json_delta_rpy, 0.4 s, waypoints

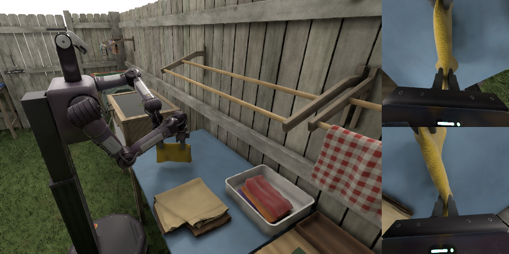R 552 -120 154, 11 6 -99, 63 77 11, 10. L 434 -49 155, 11 6 -99, -63 -77 -12, 11. Base. Camera 105 -1081 811, 41 80 -44, 89 -47 -1

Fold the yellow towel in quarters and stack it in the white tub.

{"right": {"position": {"x": -0.2, "y": -1.1, "z": 24.5}, "rotation": {"roll": 4.2, "pitch": -5.0, "yaw": -10.0}, "grip": 0.07}, "left": {"position": {"x": 13.2, "y": 7.7, "z": 23.4}, "rotation": {"roll": 4.1, "pitch": -5.0, "yaw": -9.8}, "grip": 0.07}, "base": {"forward": 0.0, "left": 0.1, "turn_left": 0.0}}
